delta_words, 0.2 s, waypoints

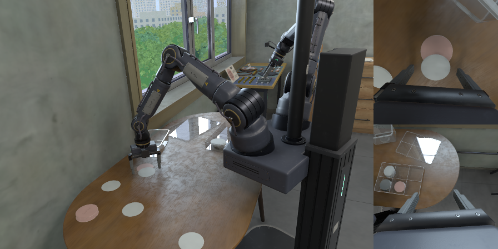R 443 334 1574, -49 86 13, 26 0 97, 88. L -224 627 1067, 0 100 0, 95 0 31, 110. Base. Camera 1398, -2 37 93, 100 6 0

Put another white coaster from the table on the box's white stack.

R right 0 L right 1 down 9 tipaway 0 B500500500
